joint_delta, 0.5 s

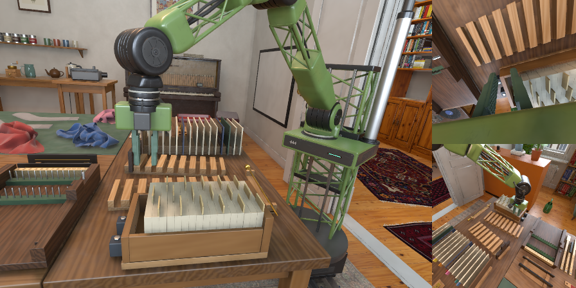R joints -1 48 76 0 56 -55, 1013 25 120, 0 0 -100, -83 56 0, 26. Torso joints 577. Base. Camera 1241 492 346, -65 -69 -31, -74 67 7

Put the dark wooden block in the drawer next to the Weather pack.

R572473560500469449500 B500500500
